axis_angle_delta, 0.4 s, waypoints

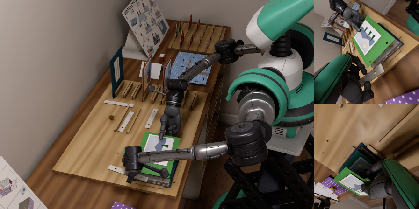R 364 275 901, -26 96 -13, 5 -13 -99, 1, tips 14 39 124, 23 55 125, 6 54 125, -10 43 56, -22 41 51. L 347 501 910, 29 8 -95, -26 96 0, 9, tips 17 -30 106, 18 -63 108, 6 -45 65, -10 -42 58, -22 -41 53. Base. Camera -207 1284 1923, 41 -69 -60, -86 -51 0

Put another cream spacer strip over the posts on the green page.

right position: 0.0 0.0 -0.8; rotation: 0.07 0.47 -0.88 0.1; gripper: 0.0; thumb: 0.1 1.2 -0.4; index: -0.1 -0.6 -0.2; middle: -0.1 -0.6 -0.2; ring: 0.0 -0.1 0.0; little: 0.0 0.0 0.0
left gripper: 0.6; thumb: 0.0 -0.1 -0.1; index: 0.1 0.4 -0.2; middle: 0.0 0.0 0.0; ring: 0.0 0.0 0.0; little: 0.0 0.0 0.0
base: 0.0 0.0 0.0
